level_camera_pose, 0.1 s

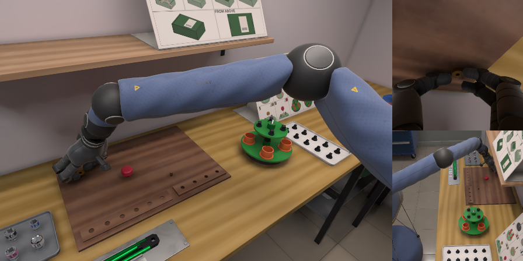R -341 554 567, -47 86 21, -59 -13 -79, 20, tips 0 -23 159, 15 19 160, -15 19 160. Base. Camera 574, 3 55 83, 100 -6 0
R415639392453586521441487421020t500500500i500500500m500500500 B500500500

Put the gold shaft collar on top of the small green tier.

R415639392453586521441487421012t500504500i500495500m500495500
